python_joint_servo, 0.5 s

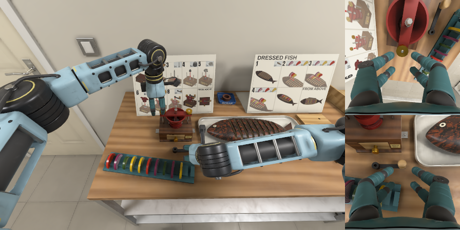R joints 82 41 -103 136 -141 86 10, 406 -95 67, 55 1 -84, 2 -100 0, 36, tips 19 -26 131, 19 26 131, -19 26 131, -19 -25 131. L joints 94 16 -88 68 -88 94 -117, 551 61 162, 0 1 -100, -98 -18 0, 33, tips 19 25 131, 19 -24 131, -19 -24 131, -19 25 131. Torso joints 713. Base. Head 0 46. Camera 135 -1 554, 69 0 -72, 0 -100 0
right.servo_j([1.439, 0.724, -1.806, 2.381, -2.453, 1.507, 0.167])
right.gripper.move(0.036)
right.move_thumb(0.019, -0.026, 0.131)
right.move_index(0.019, 0.026, 0.131)
right.move_middle(-0.019, 0.026, 0.131)
right.move_ring(-0.019, -0.025, 0.131)
left.servo_j([1.640, 0.274, -1.536, 1.184, -1.532, 1.649, -2.047])
left.gripper.move(0.033)
left.move_thumb(0.019, 0.025, 0.131)
left.move_index(0.019, -0.024, 0.131)
left.move_middle(-0.019, -0.024, 0.131)
left.move_ring(-0.019, 0.025, 0.131)
torso.move(0.713)
base.move(0.000, 0.000, 0.000)
head.move(-0.001, 0.802)

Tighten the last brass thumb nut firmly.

right.servo_j([1.410, 0.713, -1.832, 2.320, -2.496, 1.460, 0.154])
right.move_middle(-0.019, 0.025, 0.131)
left.servo_j([1.631, 0.274, -1.541, 1.195, -1.534, 1.640, -1.870])
